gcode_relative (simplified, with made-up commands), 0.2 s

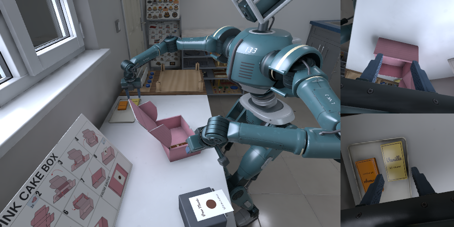R 538 -421 72, -6 -20 -98, -96 28 0, 56. L 416 202 128, 0 -58 -82, 100 0 0, 57. Base. Camera 675 696 641, -26 -80 -54, -94 34 -4

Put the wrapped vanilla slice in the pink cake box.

T1 G91 G1 X1.3 Y-4.0 Z-0.7 A0.0 B-0.1 C-1.4 S56.0
